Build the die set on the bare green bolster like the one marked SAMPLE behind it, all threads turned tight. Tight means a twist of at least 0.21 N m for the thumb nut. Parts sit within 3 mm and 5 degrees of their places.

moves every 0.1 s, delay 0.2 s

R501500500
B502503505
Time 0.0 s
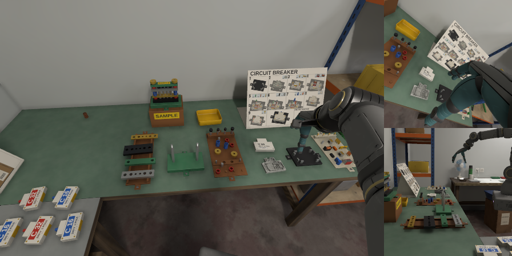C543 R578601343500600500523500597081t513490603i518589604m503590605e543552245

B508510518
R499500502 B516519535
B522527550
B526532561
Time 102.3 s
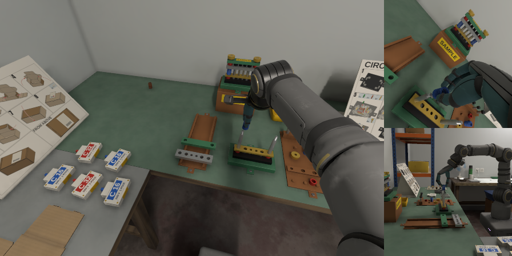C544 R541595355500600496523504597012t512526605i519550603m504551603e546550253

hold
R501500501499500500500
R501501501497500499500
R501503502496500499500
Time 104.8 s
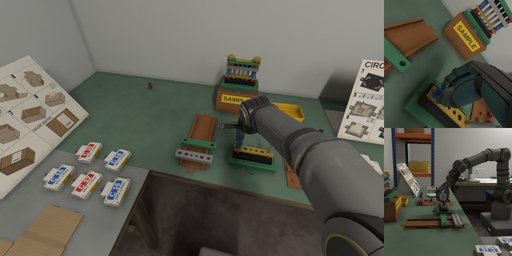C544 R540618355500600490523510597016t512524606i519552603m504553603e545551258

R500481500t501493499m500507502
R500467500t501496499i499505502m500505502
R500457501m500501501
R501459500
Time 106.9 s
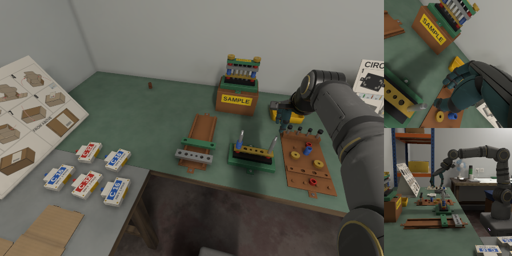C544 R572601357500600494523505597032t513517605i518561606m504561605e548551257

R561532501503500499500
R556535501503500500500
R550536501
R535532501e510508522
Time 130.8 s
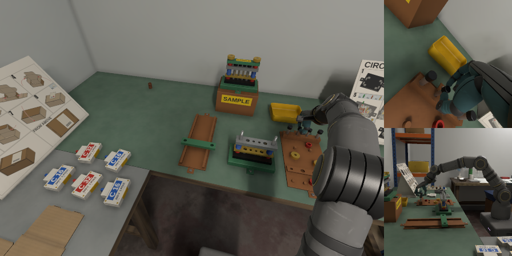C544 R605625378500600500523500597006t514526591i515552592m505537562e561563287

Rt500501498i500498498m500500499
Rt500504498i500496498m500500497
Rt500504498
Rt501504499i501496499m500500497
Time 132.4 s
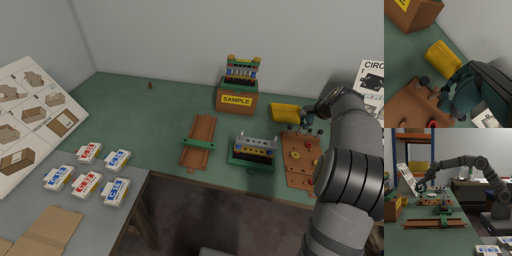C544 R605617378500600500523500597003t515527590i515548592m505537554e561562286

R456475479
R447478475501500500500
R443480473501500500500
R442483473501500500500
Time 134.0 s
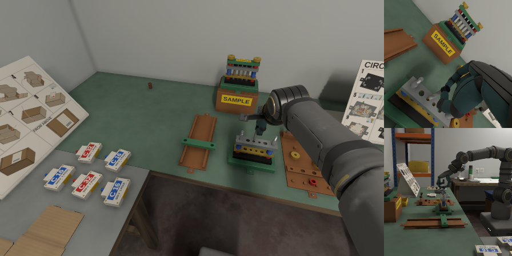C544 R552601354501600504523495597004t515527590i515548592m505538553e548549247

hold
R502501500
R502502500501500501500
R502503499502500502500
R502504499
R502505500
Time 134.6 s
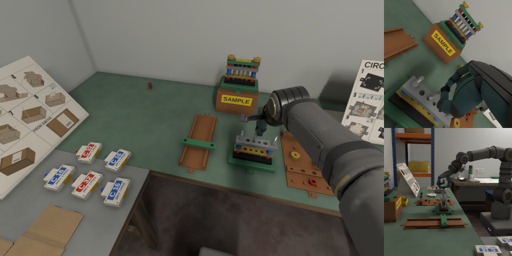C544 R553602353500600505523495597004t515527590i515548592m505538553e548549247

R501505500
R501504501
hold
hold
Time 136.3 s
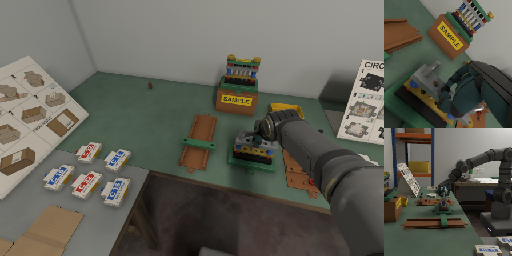C544 R553614353499600506523494597004t515527590i515548592m505538553e548549248

Rt500501500i500499500
Rt500499500i500501500
Rt500498500i500502500
Rt500498500i500503500
R501498501t500497500i500503500
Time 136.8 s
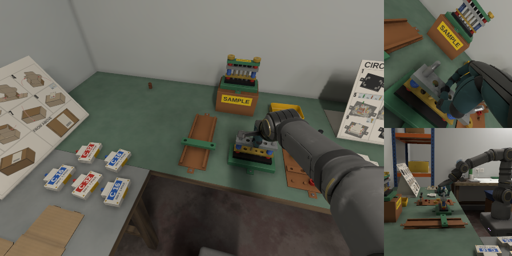C544 R553614353499600506523494597005t515526591i515548592m505538553e548549248

R501492501t499494501i498508500m500499504
R502485501t500496500i499507499m500500505
R510474504499500500500t500499499m500500505
R520467507t500501499m500500505
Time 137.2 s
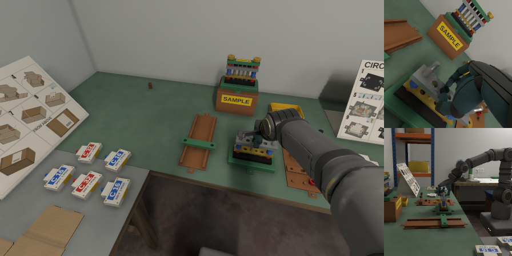C544 R553614353499600506523494597010t514522591i515552592m505537553e548549248

R534468513499500500500m500500504
R546475517499500500500m500499504
R555485520499500500500
R559494521499500500500
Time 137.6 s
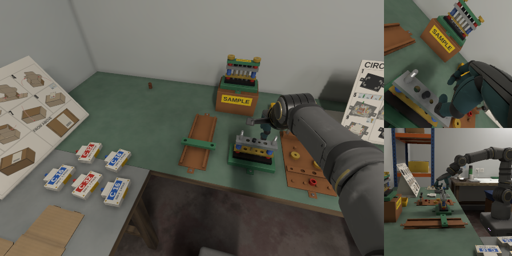C544 R559604355499600505524495597014t514521590i514558591m505537560e548549249

R560502522499500499500
R560507522498500499500
R559512522
R558516521
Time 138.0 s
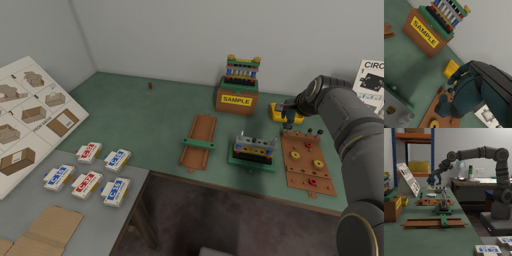C544 R577601362499600503523497597014t514521590i514558591m505536562e549550261

R557520521499500500500
R555523520
R550527518499500499500
R542529515
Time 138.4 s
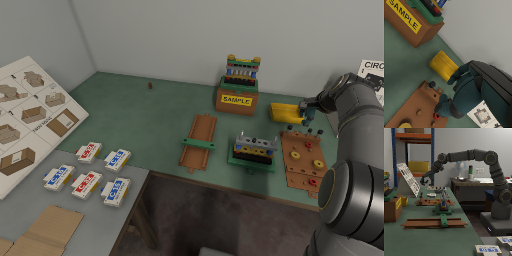C544 R597605370499600501523499597014t514521590i514558591m505536562e554555276

R529527510
R517521506
R507513503
R503506501500500500500
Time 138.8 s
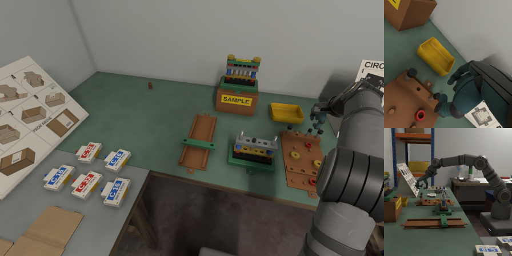C544 R612615375500600500523500597014t514521590i514558591m505536562e562563286

hold
hold
hold
hold
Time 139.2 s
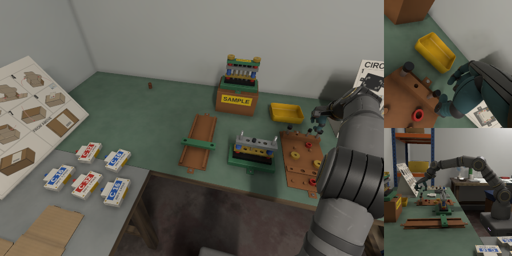C544 R614618376500600500523500597014t514521590i514558591m505536562e564565287

hold
R499499500
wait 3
R500507500
R500514500
R500518500
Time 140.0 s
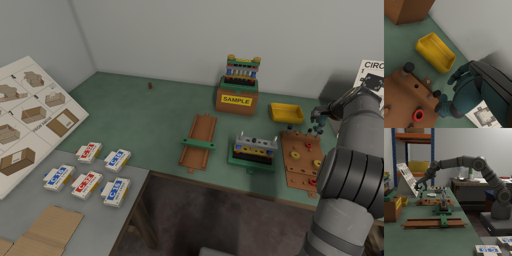C544 R614618376500600500523500597014t514521590i514558591m505536562e564564287

R501517500
R501512499
hold
R500502500
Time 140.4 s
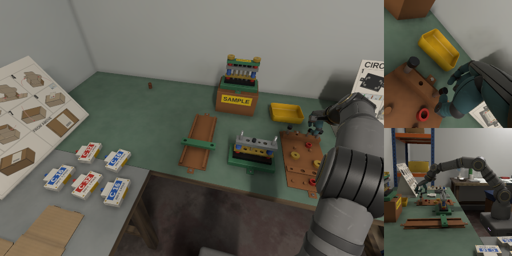C544 R614624376500600500523500597014t514521590i514558591m505536562e564565288

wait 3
Rt500502500i500497500
Rt500505500i500495500
hold
Ri501495500
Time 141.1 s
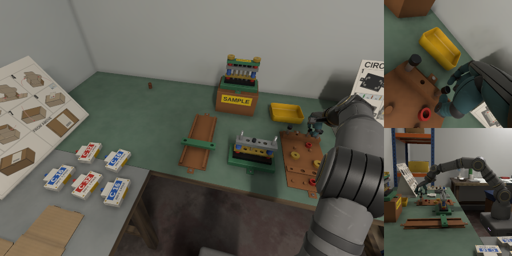C544 R614625376500600500523500597013t514521590i514557591m505536562e564565288

Ri501495500
Rt501502500i501495500
Ri500495500
Rt500498500i500499500
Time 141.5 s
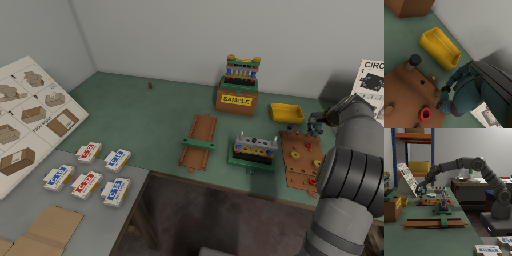C544 R614625376500600500523500597006t514526590i515551592m505536562e564565288

Rt500501499i500498498m500500499
Rt500503498i501497497m500500497
Rt500504498
Rt500505499i500496499m500500497
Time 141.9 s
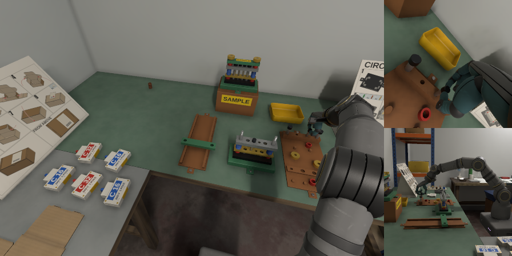C544 R614625376500600500523500597005t515525590i515549592m505536562e564565288

Rm500500497
hold
Rt501505498i501495498m500500497
hold
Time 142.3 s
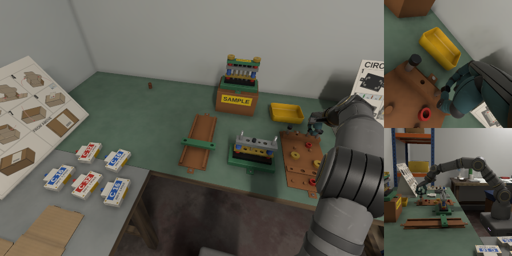C544 R614625376500600500523500597003t514527590i515548591m505536558e564565288

hold
R500491500m500500498
R500482500
R500471500
R499465499m500501499
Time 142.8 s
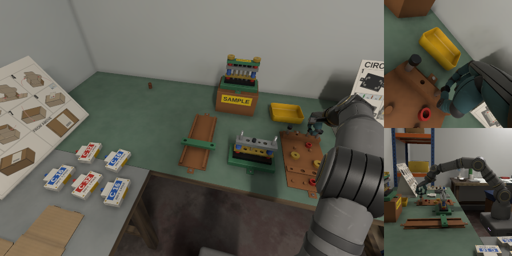C544 R614624376500600500523500597003t515527590i515548592m505536555e564565288

R490466496
R479469491
R463474485501500500500
R451475479
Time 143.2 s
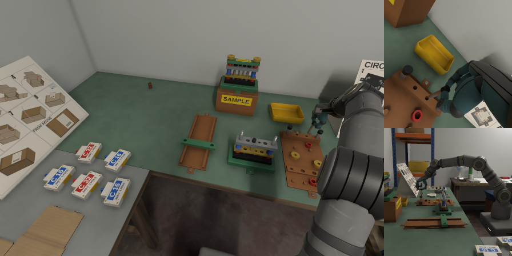C544 R613614375500600500523500597003t515527590i515548592m505537554e563564286

R443478476501500500500
R439480474501500500500
R438484474501500500500
R437485474
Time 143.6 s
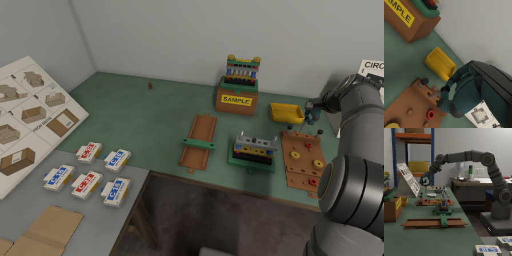C544 R598605369501600501523498597003t515527590i515548592m505537553e555555275

R437488474501499500500
R438490474
R443494476501500500500
R451498480
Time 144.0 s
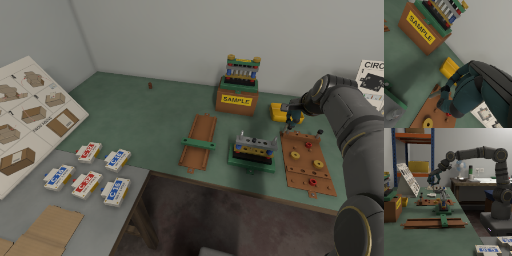C544 R577600360501600503523497597003t515527590i515548592m505537553e549550258

R466504486
R480509492
R492508497
hold
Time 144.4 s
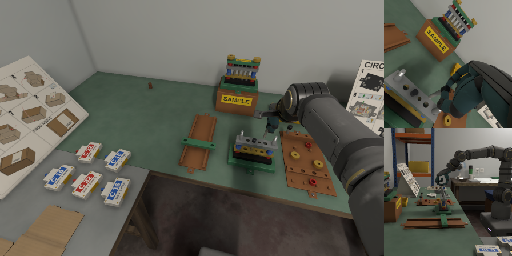C544 R559599353501600504523495597003t515527590i515548592m505537553e548549247

hold
hold
hold
hold
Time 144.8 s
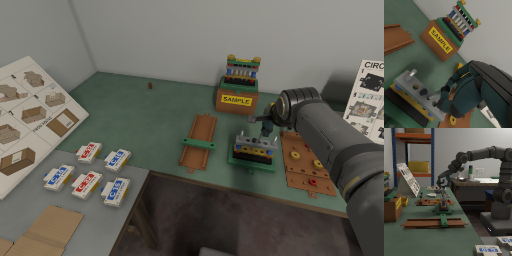C544 R557601352501600504523496597003t515527590i515548592m505537553e548549246

hold
R502500501
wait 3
R501503500
R501505499500500501500
R501506499
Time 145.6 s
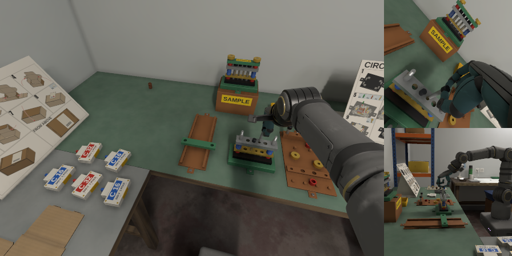C544 R557601352501600504523496597003t515527590i515548592m505537553e548549246

R501506500
hold
hold
hold
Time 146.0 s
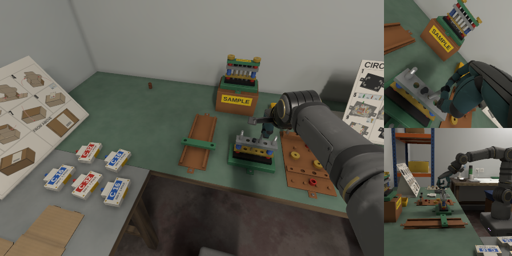C544 R557603352500600504523496597003t515527590i515548592m505537553e548549246

hold
R501506500
R501513500
R501520500
R500524501
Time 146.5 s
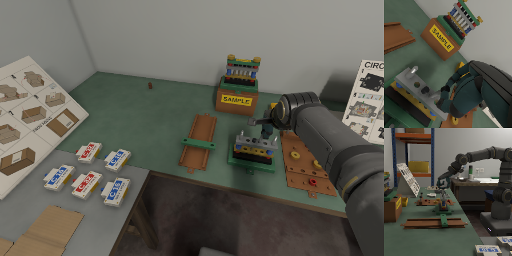C544 R557604352500600504523496597003t515527590i515548592m505537553e548549246

R500523501
R500519500t500504499m500501499
R501511500
R501506500
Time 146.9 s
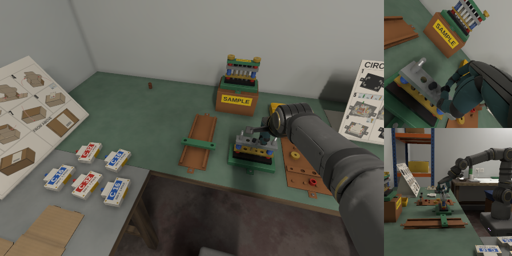C544 R557611352500600504523496597003t515527590i515548592m505537553e548549248

hold
hold
hold
Rt500502499i500498499
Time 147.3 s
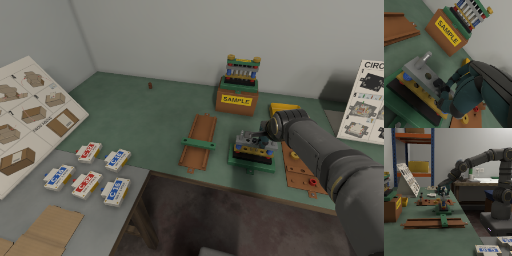C544 R557614352500600504523496597004t514527590i516548592m505538553e548549248

Rt500499500i500499500
Ri500501500
Rt500498500i500502500
Rt500498500i500503500
R500498500t500497500i500503500
R500492500t499492501i499510500m500499504
R501485501t500494501m500500505
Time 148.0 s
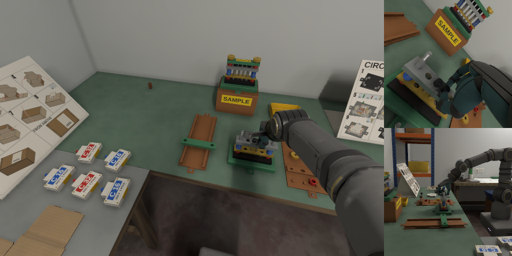C544 R557614352500600504523496597007t514525590i515550592m505538553e548549248

R502475502t500497500m500500505
R506469504499500500500m500500505
R516471511m500499504
R527479519m500499504
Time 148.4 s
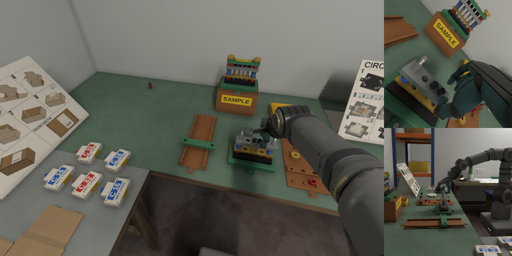C544 R558610352500600504523496597018t514518591i514559592m505538557e548549248

R539492528499500500500
R545502533
R549510535499500500500
R550516535499500500500
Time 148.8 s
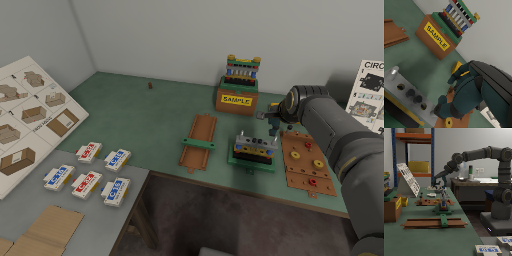C544 R565602358500600503523497597017t514519591i514560592m505537562e548549253

R549520534
R548524533
R543525530500500500500e513521544
R538526526
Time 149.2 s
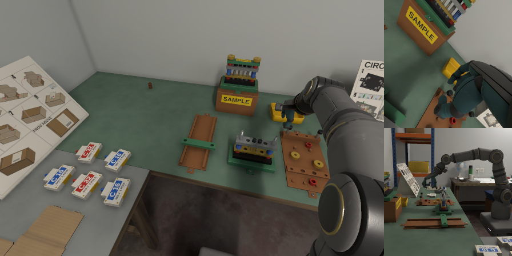C544 R581607369500600501523499597017t514519591i514560592m505537562e550553270

R527523519
R518518512500500500500
R509511506
hold
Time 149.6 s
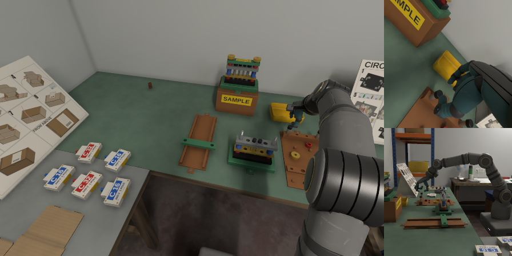C544 R594615379500600500523500597017t514519591i514560592m505537562e555560284

hold
hold
hold
hold
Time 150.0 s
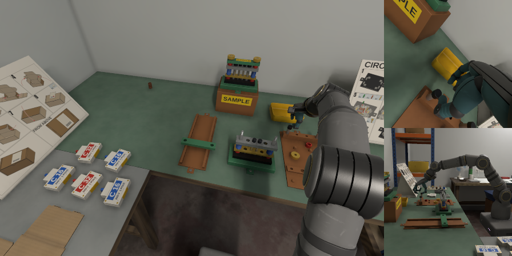C544 R596618380500600500523500597017t514519591i514560592m505537562e556561286

R499499499
hold
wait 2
R500507500
R500513500
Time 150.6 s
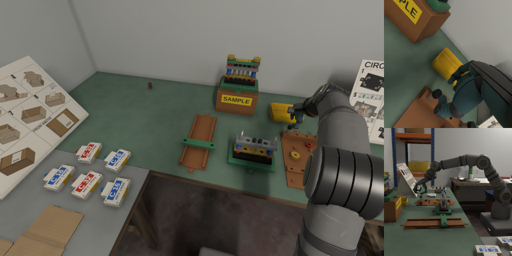C544 R596618380500600500523500597017t514519591i514560592m505537562e556561286

R500518500
R500517500
R500512500
R501506500500500499500
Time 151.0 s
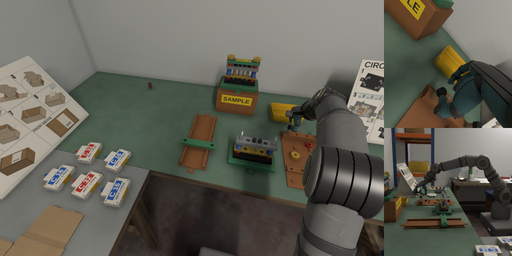C544 R596622380500600500523500597017t514519591i514560592m505537562e556562286

hold
hold
hold
Rt500505500i500495500
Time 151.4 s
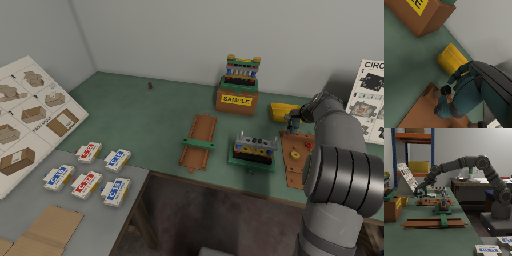C544 R596625380500600500523500597017t514519591i514560592m505537562e556562286

hold
Ri500495500
Ri501495500
Ri501495500
Rt501502500i501495500
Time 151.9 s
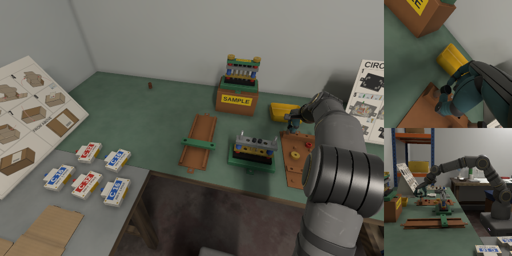C544 R596625380501600500523500597011t514523591i514555592m505537562e556562286

Rt500503500i500495500
Rt500500499i500499499
Rt500502498i500497497m500500499
Rt500505497i501495496m500500497
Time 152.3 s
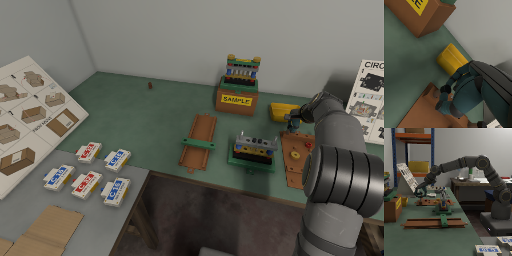C544 R596625380501600500523500597007t514524591i515551592m505537562e556562286

hold
Rt501505498i501494498m500500497
Rm500500497
hold
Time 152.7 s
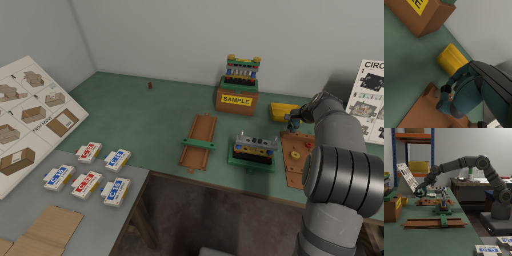C544 R596625380501600500523500597006t514525590i515550591m505537560e556562286

Rt500505498m500500497
hold
R500498500t500502499i501497499m500500498
R500492500t500501499
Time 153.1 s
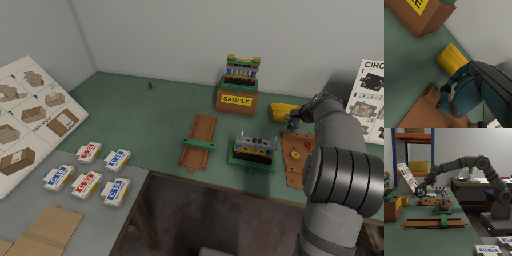C544 R596625380501600500523500597006t515525590i515550592m505537557e556562286

R500482500
R500469499m500500501
R497459498
R487455493t500502499
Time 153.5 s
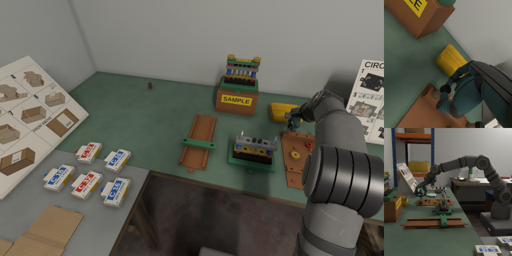C544 R596622380501600500523500597006t515525590i516550592m505537555e556562286

R475456487i500496498
R462461480501500500500t500503499i500495498m500500499
R453468475t500504498i501495497m500501498
R447474471501500500500i501494497
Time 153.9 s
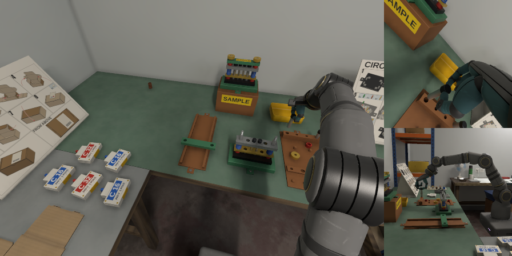C544 R592608378501600500523499597006t515525590i515550592m505537556e554559282

R445480470501500500500t500505498m500501498
R443484470501500500500
R443488470501500500500
R443492470501500500500
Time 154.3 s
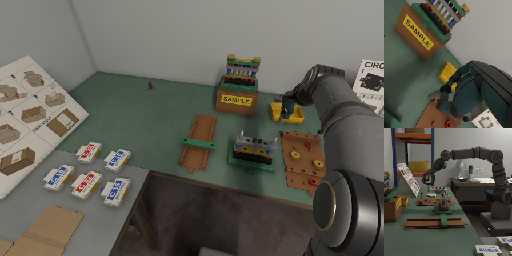C544 R575599369501600502523498597006t514525590i515550592m505538554e548552267

R447496471
R457503477501500500500
R470509484
R483514491500500500500
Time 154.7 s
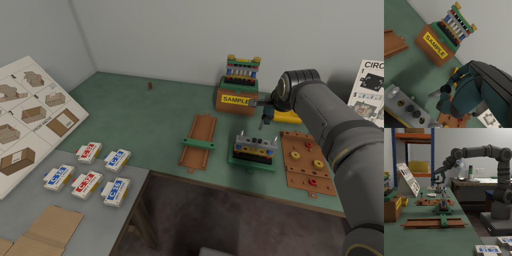C544 R556596359501600504523496597006t514525590i515550592m505538553e548549253

R493516496
R498512499
hold
hold
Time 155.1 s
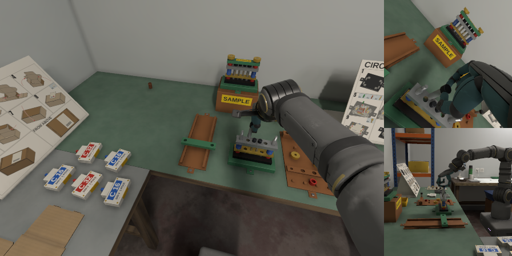C544 R548599354502600505523495597006t514525590i515550592m505538553e549549248

R501500501
hold
hold
hold
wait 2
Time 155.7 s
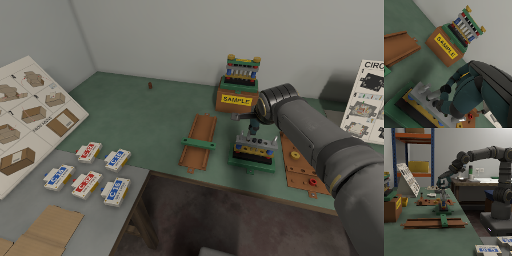C544 R548601355502600504523495597006t514525590i515550592m505538553e549549248

R501500501
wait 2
R502502500499500500500
R502504499498500501500
R502506499
R501506500
R501504500
hold
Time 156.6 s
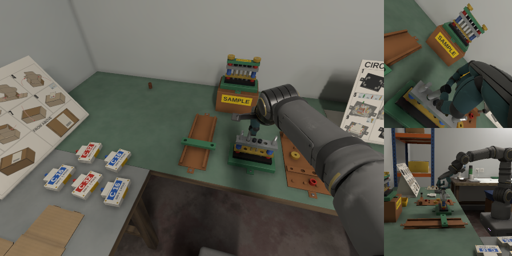C544 R548602354501600503523497597006t514525590i515550592m505538553e549549249

hold
hold
R501506500
R501513500
R501520500
